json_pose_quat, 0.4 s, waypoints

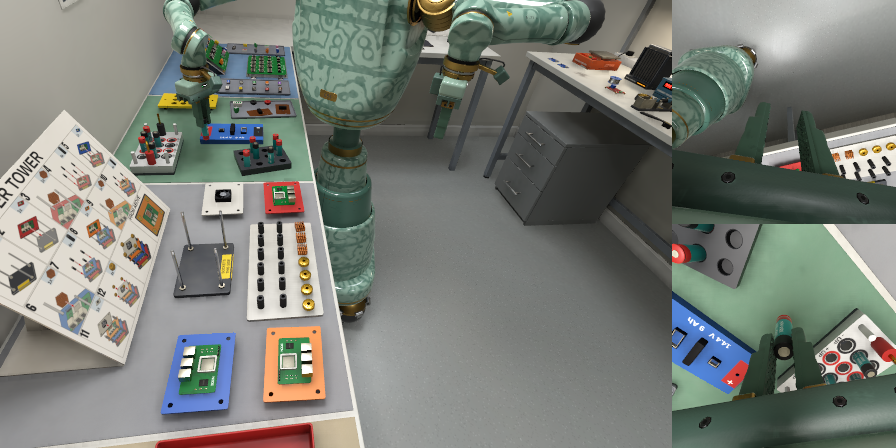R 435 -228 993, -1 0 -100, 99 10 -1, 17. L 292 391 1125, 0 -1 -100, 98 19 0, 28. Base. Camera 1085 573 1488, -67 -35 -65, -53 84 9
{"right": {"position": [0.435, -0.228, 0.993], "rotation": [0.005, -0.669, -0.743, 0.004], "gripper": 0.017}, "left": {"position": [0.292, 0.391, 1.125], "rotation": [0.002, 0.635, 0.772, -0.003], "gripper": 0.028}, "base": [0.000, 0.000, 0.000]}

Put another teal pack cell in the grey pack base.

{"right": {"position": [0.552, -0.332, 1.007], "rotation": [0.001, -0.718, -0.696, 0.004], "gripper": 0.009}}
